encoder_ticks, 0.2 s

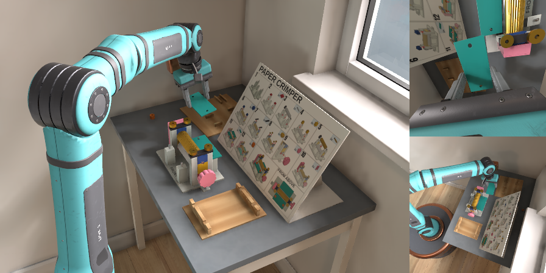R joints -27 4 102 -6 67 -47, 660 278 161, 16 -3 -99, -96 24 -16, 55. Camera -136 -617 903, 54 59 -60, 73 -68 0
1742,2095,3204,1975,2810,1514,55

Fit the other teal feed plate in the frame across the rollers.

1708,1998,3301,1916,2770,1580,45
